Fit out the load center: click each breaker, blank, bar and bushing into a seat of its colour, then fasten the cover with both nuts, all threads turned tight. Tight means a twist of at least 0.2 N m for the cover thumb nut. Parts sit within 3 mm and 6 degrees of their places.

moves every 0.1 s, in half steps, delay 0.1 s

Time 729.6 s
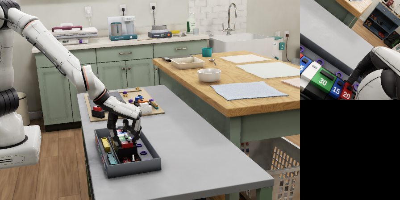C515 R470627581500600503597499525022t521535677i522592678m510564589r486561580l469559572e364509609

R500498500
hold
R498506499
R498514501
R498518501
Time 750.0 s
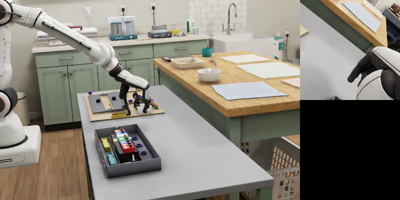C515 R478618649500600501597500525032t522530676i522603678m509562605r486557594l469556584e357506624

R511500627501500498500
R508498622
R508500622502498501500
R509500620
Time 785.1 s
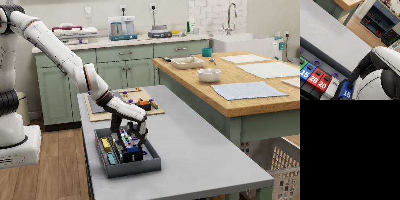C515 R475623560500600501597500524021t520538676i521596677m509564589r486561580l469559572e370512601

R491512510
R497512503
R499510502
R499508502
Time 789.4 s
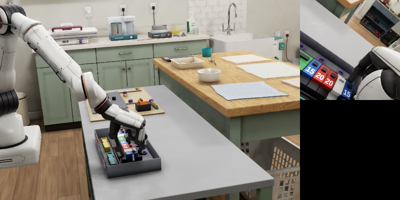C515 R474629561501600502597498523027t520533676i521601678m509562595r486559584l469558574e371513600

Rm499500507l502497505
Rm499500503r500499506l501498504
R500494500t500497500i500503500m500500503l501498504
R499474504t500494500i500505500r500500502
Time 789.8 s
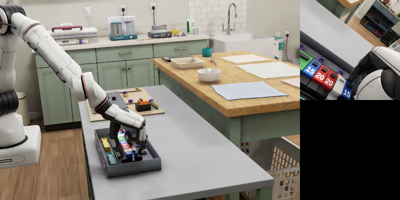C515 R474629561501600502597498523029t521531677i522602678m509561603r486557592l470555581e371513600

R499452512500498500500t500495500m500501502l500501502
R500444539500492500500
R503450571500486500500i500501500
R505470603500480500500l500500501
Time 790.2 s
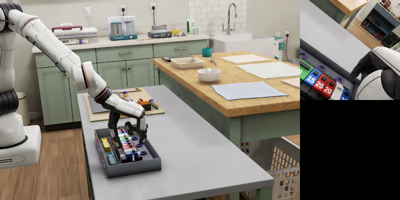C515 R474620567502600502596498527037t521526677i522606678m509562605r486557593l470555584e368511603

R505490618499474502500
R506500624499470502500
R505500628502468501500
R505498628502464501500
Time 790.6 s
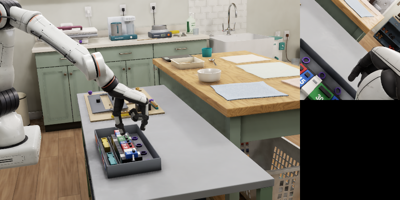C515 R476617592501600501589499546037t521526677i522607678m509562605r486557593l469555585e365509611

R506498624502464501500
R505500626502462501500
R507500628502460499500
R506500624504460499500
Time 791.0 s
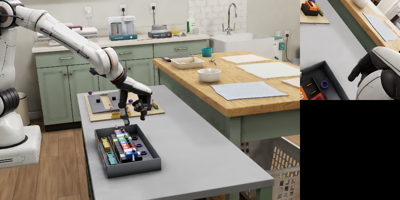C515 R477617620500600500573500568037t521526677i522607678m509562605r486557593l470555585e366508615

R506500624504460501500
R505500626502458501500
R506500624502460501500
R505500626504460501500
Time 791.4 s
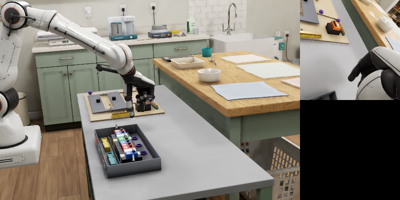C515 R478617647499600500548501587037t521526677i522607678m509562606r486557593l470555585e372510620

R506500624504460499500
R505500626502460499500
R505498628502460499500
R505498626504462501500
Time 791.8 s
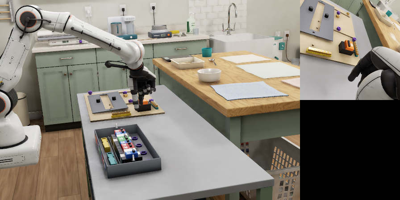C515 R479617674499600499520501598037t521526677i522607678m509562606r486557593l470555585e382514627

R506500624504464501500
R506500624502466499500
R504500623502468499500
R504500615502472499500
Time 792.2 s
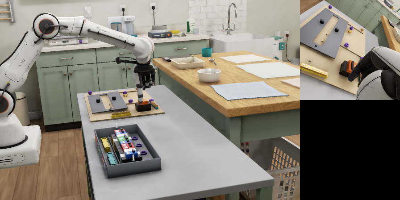C515 R480617701499600499493501600037t521526677i522607678m509562606r486557593l470555585e393523637

R505500603502478499500
R503500590504482499500
R503504573504486501500
R503512551502492501500
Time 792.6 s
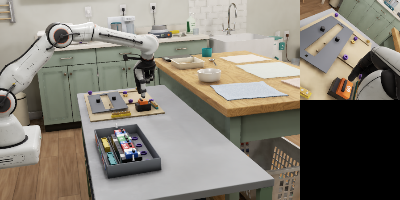C515 R481618723499600499476501597037t521526677i522607678m509562606r486557593l470555585e402534649

R502516532502496499500
R500510515
hold
hold
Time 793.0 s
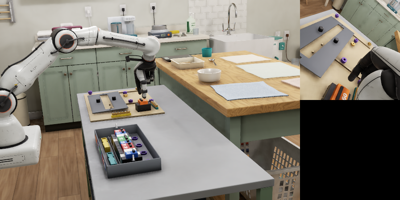C515 R482621730499600499473500596037t521526677i522607678m509562606r486557593l470555585e405540654

hold
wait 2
R499498496
R500498494
hold
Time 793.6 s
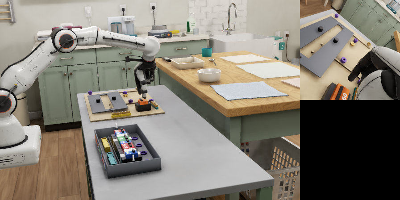C515 R482621729499600500473500596037t521526677i522607678m509562606r486557593l470555585e405539653

hold
hold
R498512499
R500528500t500503500i500497500
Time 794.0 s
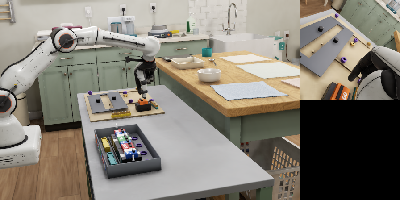C515 R482621729499600500473500596037t521526677i522607678m509562606r486557593l470555585e405539653

R500534500t500504500
R499530498t500509499i500492499m500500497r500501497l501501498
R499522498t500501500i499499500m500499500r500500501l501500500
R499516498m500500501r500500501
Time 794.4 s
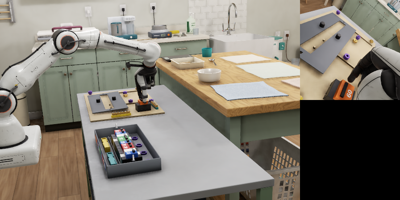C515 R482628729499600500473500596029t521532676i522602678m509562604r486558592l470556583e406541654

Rt500497500l500500501
Ri500501500
R499496498
R499498498t500505500i500495500
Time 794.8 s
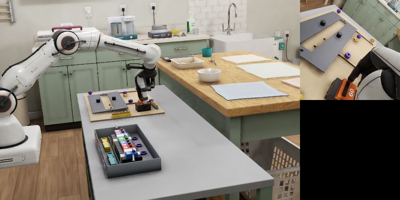C515 R482630729499600500473500596033t521529677i521604678m509562605r486557594l470556585e407542654

hold
Rt500505500i500495500
Rt500501500i500499500
Rt500506499i500493499m500500498r500500499l500500499
Rt501511498i502488498m500499495r500500496l501500496
Rt501515497i502484497
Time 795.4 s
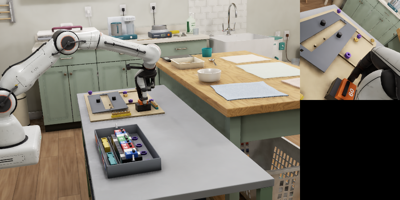C515 R482630729499600500473500596028t521532677i521601678m509562605r486557593l470556584e407542654

Rm500500495r500500496l501501496
Rt501516497i501484497m500500495r500500496l501501496
Rm500500496r500500496
Rm500500496r500501496l500501497
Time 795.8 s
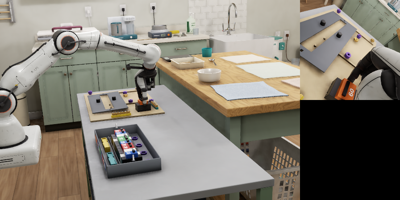C515 R482630729499600500473500596026t521533677i522599678m509561598r486557588l470556579e407542654

Rm500500496r499501496l500501497
Rm500500496r499501496l500501497
R500486492500506500500m500501496r499501496l500501497
R502466484500514500500
